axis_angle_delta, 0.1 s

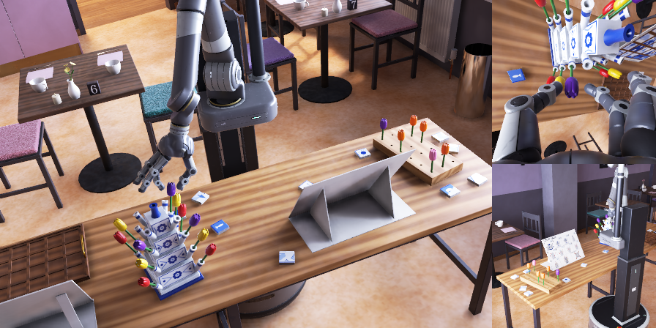R 435 -251 297, 25 -34 -91, 20 -90 39, 40, tips 0 -33 176, 30 102 173, 0 30 178, -30 103 173. Base. Camera 1730 -144 1296, -79 9 -60, 19 98 -10

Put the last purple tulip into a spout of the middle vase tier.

position: -1.1 0.9 2.3; gripper: 4.6; thumb: 0.0 -0.2 0.0; index: 0.0 1.6 -1.1; middle: 0.0 0.4 0.0; ring: 0.0 1.7 -1.2
base: 0.0 0.0 0.0
